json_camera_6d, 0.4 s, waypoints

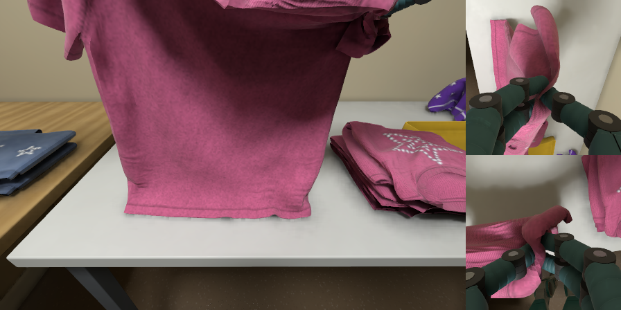R 139 -143 171, -14 59 79, 96 26 -3, 0, tips 0 -12 143, 12 0 145, -12 0 146. L -149 -225 144, 14 58 80, -2 -81 58, 0, tips 0 5 145, 12 -3 147, -12 -3 147. Base. Head 0 34. Camera 255, 0 -83 -56
{"right": {"position": [0.139, -0.143, 0.171], "rotation": [0.225, -0.762, 0.607, 0.965, 0.261, -0.029], "gripper": 0.000, "thumb": [0.000, -0.012, 0.143], "index": [0.012, 0.000, 0.145], "middle": [-0.012, 0.000, 0.146]}, "left": {"position": [-0.149, -0.225, 0.144], "rotation": [-0.990, 0.094, 0.101, -0.017, -0.811, 0.585], "gripper": 0.000, "thumb": [0.000, 0.005, 0.145], "index": [0.012, -0.003, 0.147], "middle": [-0.012, -0.003, 0.147]}, "base": [0.000, 0.000, 0.000], "head": [0.001, 0.600]}

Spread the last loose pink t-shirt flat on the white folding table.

{"right": {"position": [0.140, -0.140, 0.207], "rotation": [0.232, -0.749, 0.621, 0.964, 0.265, -0.041], "gripper": 0.000, "thumb": [0.000, 0.012, 0.130], "index": [0.012, -0.019, 0.133], "middle": [-0.012, -0.021, 0.133]}, "left": {"position": [-0.149, -0.224, 0.186], "rotation": [-0.990, 0.096, 0.099, -0.018, -0.800, 0.600], "gripper": 0.000, "thumb": [0.000, -0.025, 0.125], "index": [0.012, 0.022, 0.132], "middle": [-0.012, 0.022, 0.132]}, "base": [0.000, 0.000, 0.000], "head": [0.001, 0.599]}
